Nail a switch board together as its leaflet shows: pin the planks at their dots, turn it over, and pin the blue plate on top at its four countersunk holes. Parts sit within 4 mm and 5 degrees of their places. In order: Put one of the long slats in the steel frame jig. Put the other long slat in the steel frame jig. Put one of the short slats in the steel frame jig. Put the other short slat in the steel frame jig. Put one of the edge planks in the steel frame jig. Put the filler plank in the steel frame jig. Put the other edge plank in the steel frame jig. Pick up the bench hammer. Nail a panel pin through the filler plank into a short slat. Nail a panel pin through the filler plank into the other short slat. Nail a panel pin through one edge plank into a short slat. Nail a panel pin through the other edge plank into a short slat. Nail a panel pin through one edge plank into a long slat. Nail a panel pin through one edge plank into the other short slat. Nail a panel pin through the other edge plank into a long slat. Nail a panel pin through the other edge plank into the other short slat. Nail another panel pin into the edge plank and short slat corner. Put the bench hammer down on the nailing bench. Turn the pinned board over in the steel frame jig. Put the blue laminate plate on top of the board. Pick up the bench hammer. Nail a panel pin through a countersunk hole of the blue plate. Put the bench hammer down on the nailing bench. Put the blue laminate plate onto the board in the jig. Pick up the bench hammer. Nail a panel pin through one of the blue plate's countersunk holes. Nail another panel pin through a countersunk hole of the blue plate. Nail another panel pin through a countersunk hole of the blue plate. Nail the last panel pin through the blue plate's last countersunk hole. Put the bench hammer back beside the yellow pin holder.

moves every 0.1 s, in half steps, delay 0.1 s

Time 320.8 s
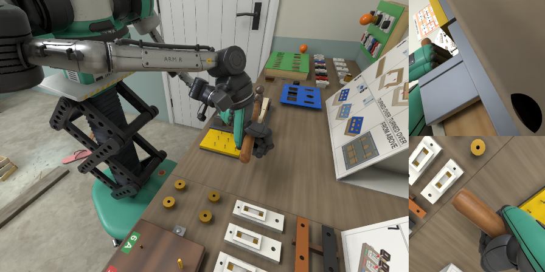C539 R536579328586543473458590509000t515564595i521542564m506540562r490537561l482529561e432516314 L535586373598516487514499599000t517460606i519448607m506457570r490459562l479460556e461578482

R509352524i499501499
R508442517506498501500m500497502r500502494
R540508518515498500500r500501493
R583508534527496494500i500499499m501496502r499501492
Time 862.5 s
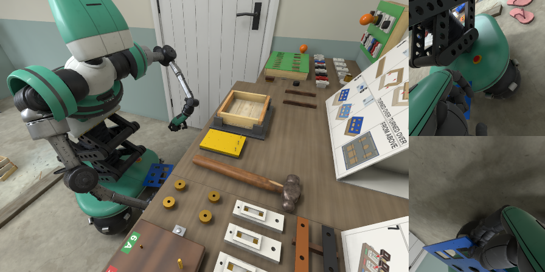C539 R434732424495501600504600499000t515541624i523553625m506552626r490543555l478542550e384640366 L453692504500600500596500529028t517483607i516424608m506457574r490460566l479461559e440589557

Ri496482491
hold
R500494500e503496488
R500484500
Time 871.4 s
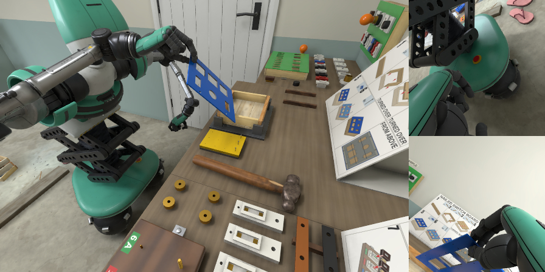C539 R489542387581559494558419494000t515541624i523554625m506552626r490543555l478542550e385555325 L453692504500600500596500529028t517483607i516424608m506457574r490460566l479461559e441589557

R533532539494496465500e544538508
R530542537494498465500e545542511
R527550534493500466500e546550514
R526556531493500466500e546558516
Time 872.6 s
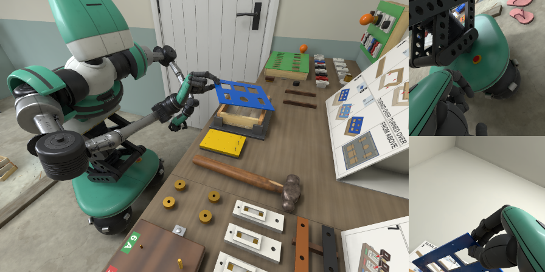C539 R507569405600496492497400506000t514542624i522554625m506552626r490543555l478542550e411583337 L453692504500600500596500529028t517483607i516424608m506457574r490460566l479461559e440589557

R504512506e509510508
Re505504504
hold
hold
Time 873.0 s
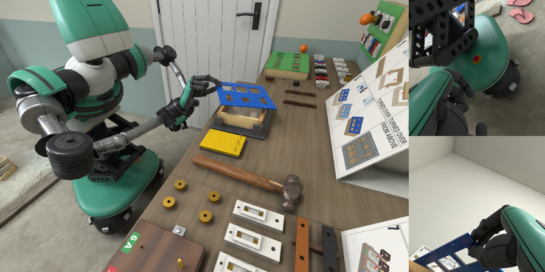C539 R508571407599492492493401507000t514542624i522554625m506552626r490543555l478542550e413586340 L453692504500600500596500529028t517483607i516424608m506457574r490460566l479461559e441589557

hold
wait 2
R497496501
hold
hold
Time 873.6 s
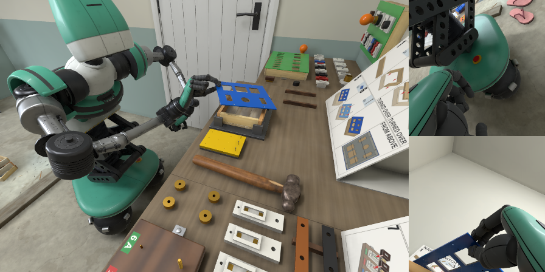C539 R508571407599492492493400507000t514542624i522554625m506552626r490543555l478542550e413586340 L453692504500600500596500529028t517483607i516424608m506457574r490460566l479461559e441589557

hold
R500510500
R500522500
R500532500
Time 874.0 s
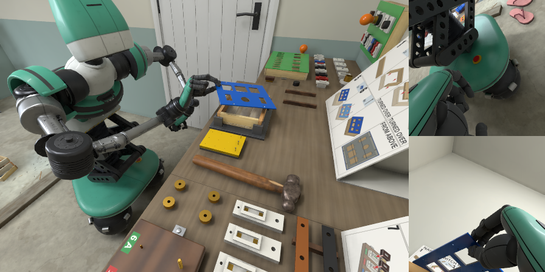C539 R508571407599492492493401507000t514542624i522554625m506552626r490543555l478542550e413586340 L453692504500600500596500529028t517483607i516424608m506457574r490460566l479461559e441589557

R500532500501500498500
R499532502e502510505
R499530502
R498526499
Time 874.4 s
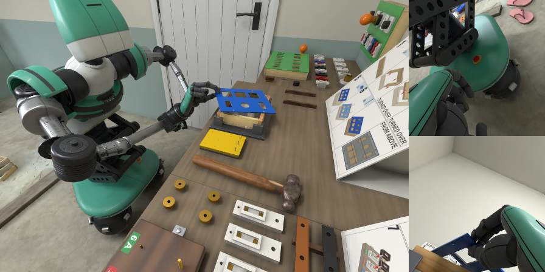C539 R508578407599492492493401507000t514542624i522554625m506552626r490543555l478542550e413589341 L453692504500600500596500529028t517483607i516424608m506457574r490460566l479461559e441589557

R500526500
R500516500
hold
hold
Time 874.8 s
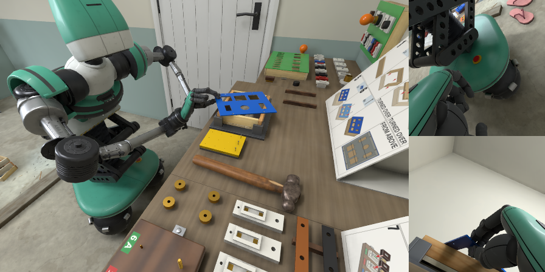C539 R508583407599492492492401507000t514541624i522554625m506552626r490543555l478542550e414591342 L453692504500600500596500529028t517483607i516424608m506457574r490460566l479461559e441589557

hold
Rt502519492i499490496m500490495
Rt499500500i500499500m500499500
Rt500499500i500501500m500501500
Rt500499500i499502500m499502500
Rt500499499i499502499m499502499
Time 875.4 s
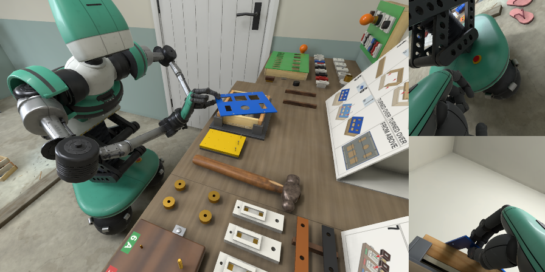C539 R508583407599492492492401507000t514539625i523555626m506553627r490543555l478542550e414591342 L453692504500600500596500529028t517483607i516424608m506457574r490460566l479461559e441589557

Rt500499500i499503500m499503500
Rt500492499i500508500m500508499r500498504l500499503
Rt501487500i501513501m501513500
Rt501486499i502514500m501514499r500498507l501498506
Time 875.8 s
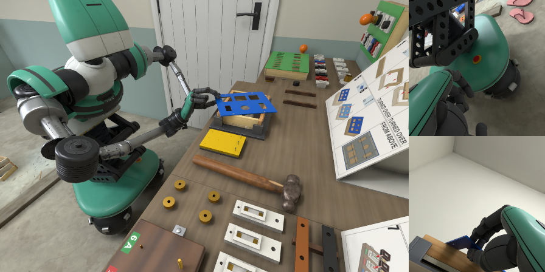C539 R508583407599492492492401507007t514536625i522559625m505558626r490543556l478541551e414591342 L453692504500600500596500529028t517483607i516424608m506457574r490460566l479461559e441589557

Rt501490500i502509500l500499503
Ri501503500m500504500r500500503
Rr500500502l500500502
Rr500500502
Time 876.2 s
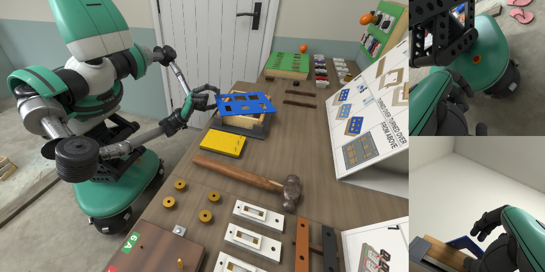C539 R508583407599492492492401507034t515522624i524572625m506571625r490541563l478540556e414591342 L453692504500600500596500529028t517483607i516424608m506457574r490460566l479461559e441589557

Rr500500502
Rt500501500r500500502l501500502
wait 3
R490500502
R475500502
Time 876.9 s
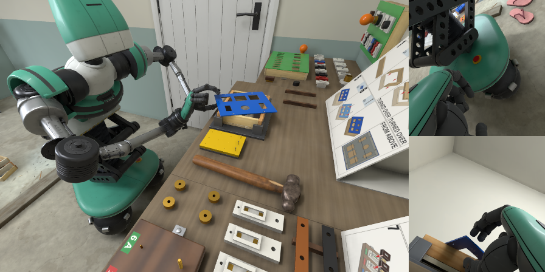C539 R508583407599492492492401507034t515522624i524571626m506571625r490541566l479539559e414591342 L453692504500600500596500529028t517483607i516424608m506457574r490460566l479461559e441589557

R457502503
R445502502e480498480
R439496504
R442480503
